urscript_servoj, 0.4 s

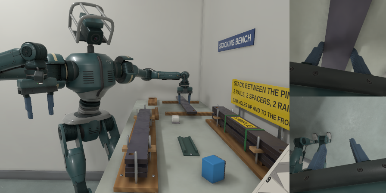R joints 88 76 -73 119 -83 103 35, 368 -339 172, 0 1 -100, 13 -99 -1, 56. L joints 108 120 -105 88 -99 90 -73, 166 680 48, 0 1 -100, 66 75 0, 62. Torso joints 391. Base. Camera 1097 -457 335, -77 62 -16, 63 78 -1
servoj([1.5363, 1.3349, -1.2770, 2.0734, -1.4443, 1.7951, 0.6187]) # right
rq_move(126) # right
servoj([1.8850, 2.0993, -1.8332, 1.5403, -1.7357, 1.5752, -1.2662]) # left
rq_move(112) # left
set_torso([0.391])
set_base([0.000, 0.000, 0.0000])

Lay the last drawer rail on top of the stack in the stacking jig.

servoj([1.5359, 1.3361, -1.2771, 2.0735, -1.4444, 1.7941, 0.6179]) # right
servoj([1.8517, 2.1587, -1.7095, 1.7009, -1.7197, 1.6899, -1.4320]) # left
rq_move(135) # left
